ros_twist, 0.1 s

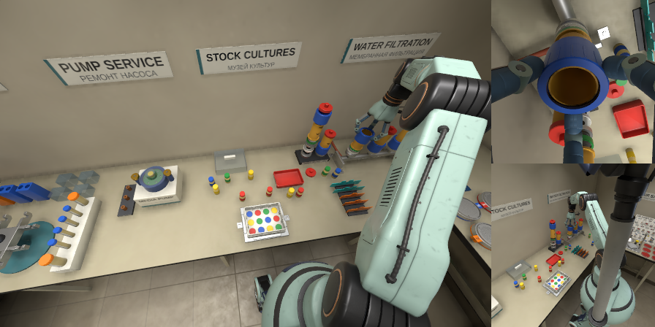R 515 -393 222, 0 1 -100, -62 79 1, 55, tips 0 -35 146, 31 17 146, -30 18 146. Base. Head -9 54. Camera 42 199 770, 58 -9 -81, -15 -99 0

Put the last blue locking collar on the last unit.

twist: {linear: {x: 0.000, y: 0.000, z: -0.045}, angular: {x: 0.00, y: 0.00, z: 0.00}}
gripper: {position: 0.040}
thumb: {thumb_x: 0.000, thumb_y: 0.000, thumb_z: 0.000}
index: {index_x: 0.000, index_y: 0.000, index_z: 0.000}
middle: {middle_x: 0.000, middle_y: 0.000, middle_z: 0.000}
cmd_vel: {linear: {x: 0.000, y: 0.000}, angular: {z: 0.00}}
head: {pan: 0.00, tilt: 0.00}
